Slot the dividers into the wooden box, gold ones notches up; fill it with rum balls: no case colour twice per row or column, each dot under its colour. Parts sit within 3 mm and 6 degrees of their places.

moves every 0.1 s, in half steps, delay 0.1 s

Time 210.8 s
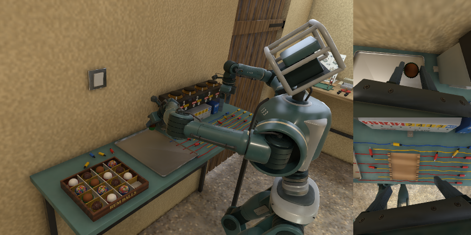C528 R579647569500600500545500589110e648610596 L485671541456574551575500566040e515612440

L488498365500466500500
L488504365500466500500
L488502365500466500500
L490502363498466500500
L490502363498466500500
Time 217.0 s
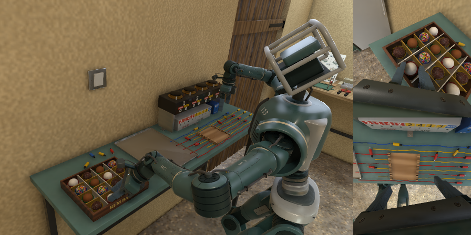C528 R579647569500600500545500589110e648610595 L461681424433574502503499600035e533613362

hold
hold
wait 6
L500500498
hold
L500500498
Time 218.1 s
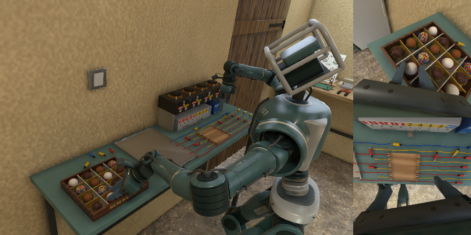C528 R579647569500600500545500589110e648610595 L461681425433574502503499600035e532613363

hold
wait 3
L500484500
L494468499
L462468497
L427480495
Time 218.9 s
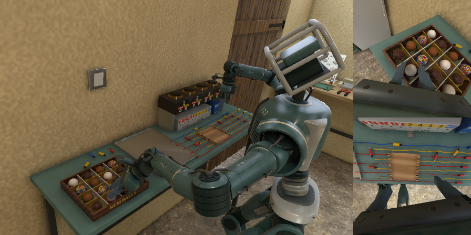C528 R579647569500600500545500589110e648610595 L460677425433574502503499600035e533612362

L408492493
L410498493
L433504494
L456506498
L479504499
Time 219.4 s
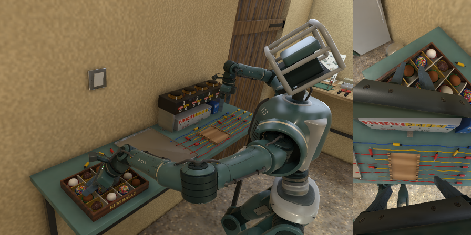C528 R579647569500600500545500589110e648610595 L439676423433574502503500600035e526611370

hold
hold
hold
L500502500
hold
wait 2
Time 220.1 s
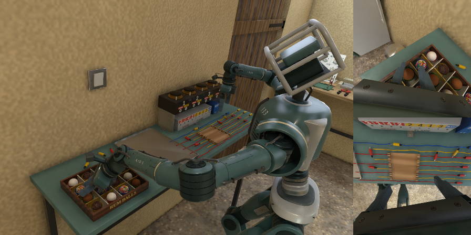C528 R579647569500600500545500589110e648610595 L437676423433574502503500600035e525612371

L500510500500502500500
L498520499
L498524499
L498518500e496496509
L500510502e494498508
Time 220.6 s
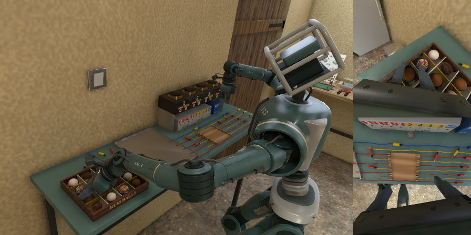C528 R579647569500600500545500589110e648610595 L437680423433574503504500600035e525613372

L500506502
L502506501
L505504503
L503504503500500498500
hold
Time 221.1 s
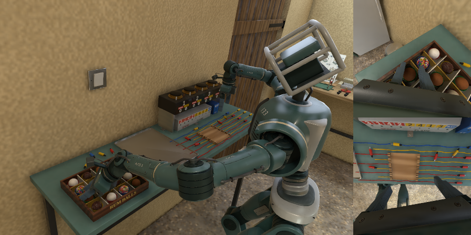C528 R579647569500600500545500589110e648610595 L437681423433574503504500600035e524612373

hold
hold
hold
L500482502500500500509
L502462501
L507432502
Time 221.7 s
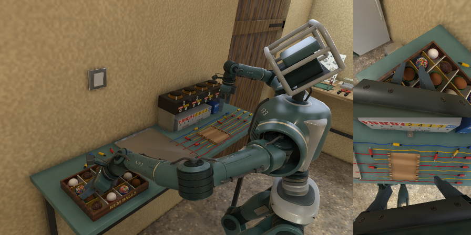C528 R579647569500600500545500589110e648610595 L437679424433574502504500600040e524612373

L516412506
L542404521
L570412533
L595438545e518478481
L609470552
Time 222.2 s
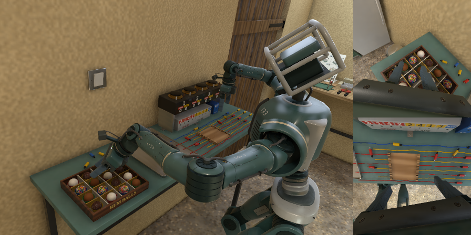C528 R579647569500600500545500589110e648610595 L449657429433574503504500600044e529607367

L605490551
L593500546
L570502535
L547502524
L524502513
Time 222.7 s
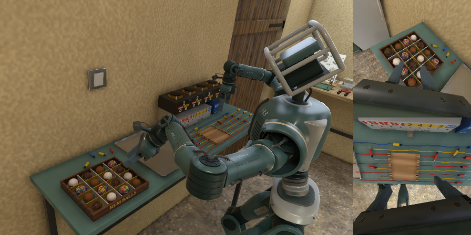C528 R579647569500600500545500589110e648610595 L472654440433574502503500600044e529605367

hold
L500502500500502500500
hold
hold
hold
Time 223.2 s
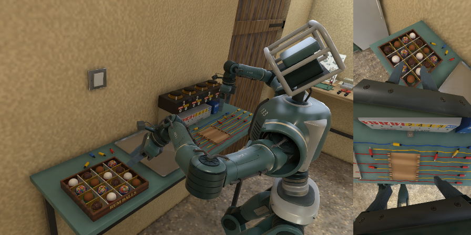C528 R579647569500600500545500589110e648610595 L474654441433574503504500600044e529605367

hold
hold
hold
hold
hold
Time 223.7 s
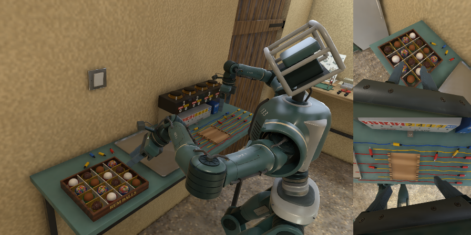C528 R579647569500600500545500589110e648610595 L474654441433574503504500600044e529605367

hold
hold
hold
hold
hold
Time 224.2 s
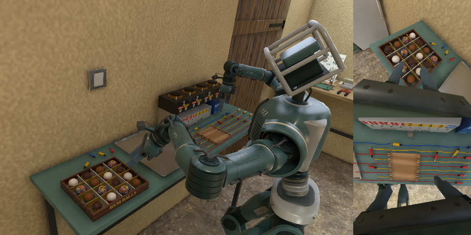C528 R579647569500600500545500589110e648610595 L474654441433574503504500600044e529605367

done
